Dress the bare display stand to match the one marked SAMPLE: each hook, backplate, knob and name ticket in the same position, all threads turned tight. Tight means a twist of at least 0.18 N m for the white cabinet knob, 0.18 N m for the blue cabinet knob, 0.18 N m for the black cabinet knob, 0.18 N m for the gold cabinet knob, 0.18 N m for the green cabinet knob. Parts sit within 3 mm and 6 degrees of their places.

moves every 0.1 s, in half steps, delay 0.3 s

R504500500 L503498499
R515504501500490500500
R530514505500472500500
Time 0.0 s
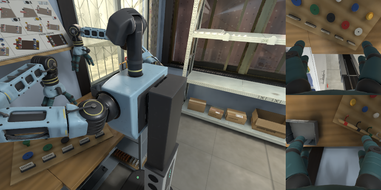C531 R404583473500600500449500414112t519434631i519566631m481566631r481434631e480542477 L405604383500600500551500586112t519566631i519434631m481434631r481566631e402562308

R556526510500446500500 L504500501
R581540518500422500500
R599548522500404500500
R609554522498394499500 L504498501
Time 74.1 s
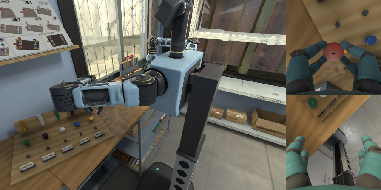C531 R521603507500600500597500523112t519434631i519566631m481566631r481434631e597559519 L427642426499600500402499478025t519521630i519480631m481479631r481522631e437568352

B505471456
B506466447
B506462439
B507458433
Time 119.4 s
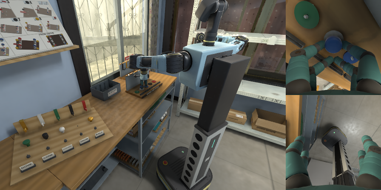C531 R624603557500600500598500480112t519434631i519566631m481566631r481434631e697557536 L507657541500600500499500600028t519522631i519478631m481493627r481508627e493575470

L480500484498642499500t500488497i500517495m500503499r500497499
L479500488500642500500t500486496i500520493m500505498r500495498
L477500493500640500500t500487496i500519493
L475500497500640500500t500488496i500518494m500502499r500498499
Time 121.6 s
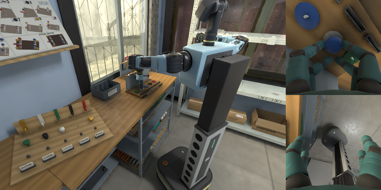C531 R624603557500600500598500480112t519434631i519566631m481566631r481434631e697557536 L497658540500600500512500401032t519524631i519476631m481490628r481511628e491575468

L512498485500364500500t500499500i500502500m500493502r500507502
L513498488500362500500m500496501
L514498490500362500500i500501500
L517500494500362500500
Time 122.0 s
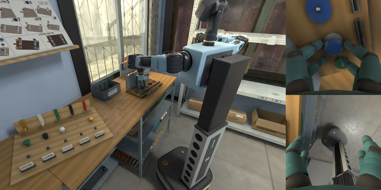C531 R624603557500600500598500480112t519434631i519566631m481566631r481434631e697557536 L499658539500600500559500419041t519528631i519471631m481477630r481523630e491574468

L516500497500362500500
L517498500500362500500e505498508
L516498504502362501500
L514498508502362501500
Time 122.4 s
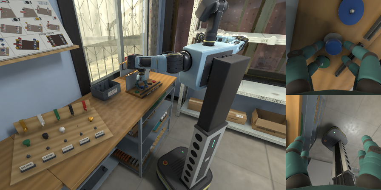C531 R624603557500600500598500480112t519434631i519566631m481566631r481434631e697557536 L501658537500600500600500492038t519527631i519473631m481474631r481526631e490574467

L509500510500362500500
L507500511500362500500
L506498513500362500500
L501498513500362500500
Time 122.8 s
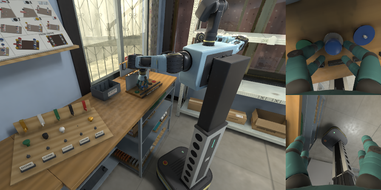C531 R624603557500600500598500480112t519434631i519566631m481566631r481434631e697557536 L504658538500600500570500571038t519527631i519473631m481474631r481526631e491574468

L497498514500362500500
L493500512500362500500
L492500510500362500500e511500515
L488500508500364500500
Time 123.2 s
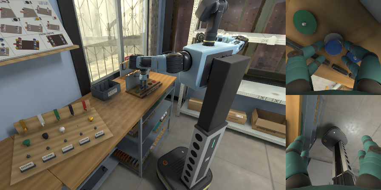C531 R624603557500600500598500480112t519434631i519566631m481566631r481434631e697557536 L505658541500600500492500600038t519527631i519473631m481474631r481526631e493576470

L485498507501364503500
L483498506501362503500
L483498506500370500500
L488498504501410498500
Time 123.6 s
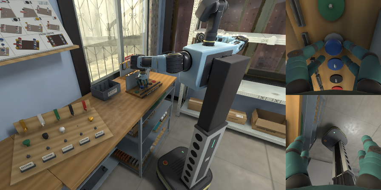C531 R624603557500600500598500480112t519434631i519566631m481566631r481434631e697557536 L504658544500600500419500558038t519527631i519473631m481474631r481526631e495576472

L496500500500456500500
hold
hold
L499498497
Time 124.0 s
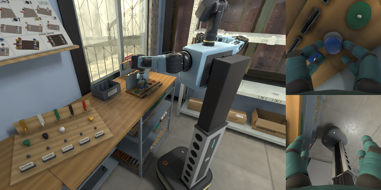C531 R624603557500600500598500480112t519434631i519566631m481566631r481434631e697557536 L501658545500600500401500485038t519527631i519473631m481474631r481526631e496576473

Lt500495500i500505500m500505500r500495500
hold
Lt500495500i500505500m500505500r500495500
Lt500495500i500499500m500505500r500495500
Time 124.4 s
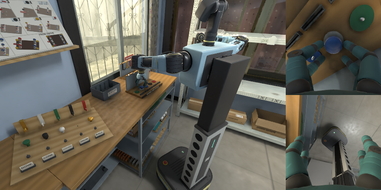C531 R624603557500600500598500480112t519434631i519566631m481566631r481434631e697557536 L501658545500600500402500480038t519527631i519473631m481474631r481526631e496576473

Lt499500500i500499500m500505500r500495500
Lt500501500m500505500r500495500
Li500501500m500505500r500495500
Lm500505500r500495500
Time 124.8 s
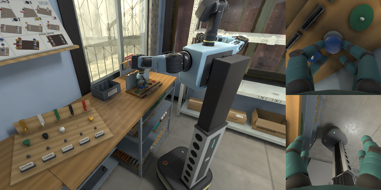C531 R624603557500600500598500480112t519434631i519566631m481566631r481434631e697557536 L501658545500600500402499480031t519522631i519475631m481480631r481520631e496576473

Lm500505500r500495500
Lm500505500r500495500
Lm500505500r500495500
Lm500505500r500495500
